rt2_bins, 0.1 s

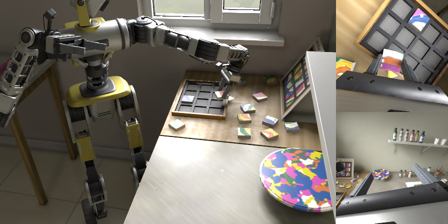R 432 -43 532, 65 76 -7, 74 -60 31, 110. L 142 549 70, -6 -38 -92, -99 17 0, 53. Base. Camera 1419 -150 946, -79 26 -56, 35 94 -6

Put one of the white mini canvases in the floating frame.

0 128 128 128 128 128 128 0 128 122 128 128 128 143 139 128 128 128
